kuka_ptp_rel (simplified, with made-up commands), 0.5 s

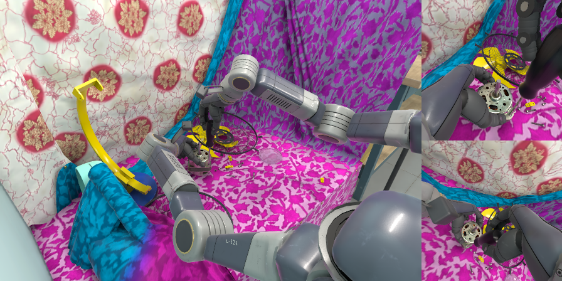R joints 5 69 -47 71 25 -93 49, 631 -34 186, -1 8 -100, 99 -14 -2, 20, tips 16 28 124, 24 63 125, 6 64 125, -10 41 58, -22 41 53. L joints 3 63 -33 28 77 -60 -14, 675 -15 60, -28 -58 -76, -91 43 0, 68, tips 15 -6 125, 24 -88 126, 7 -89 126, -11 -43 56, -22 -42 51. Torso joints 479. Camera 73 441 675, 61 -52 -59, -66 -75 -2

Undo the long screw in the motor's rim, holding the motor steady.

R: PTP_REL {A1 4.91, A2 1.99, A3 4.26, A4 -9.96, A5 32.99, A6 10.82, A7 -66.22}
R: GRIP(5.1)
R: SET_thumb({thumb_x 0.2, thumb_y 6.6, thumb_z -2.7})
R: SET_index({index_x 0.4, index_y -2.7, index_z -0.5})
R: SET_middle({middle_x 0.1, middle_y -2.6, middle_z -1.5})
R: SET_ring({ring_x 0.1, ring_y 2.0, ring_z -0.8})
R: SET_little({little_x -0.2, little_y 0.2, little_z -1.3})
L: PTP_REL {A1 0.04, A2 0.05, A3 0.00, A4 0.05, A5 0.00, A6 -0.07, A7 0.07}
L: GRIP(53.3)
SET_torso({t1 -0.8})
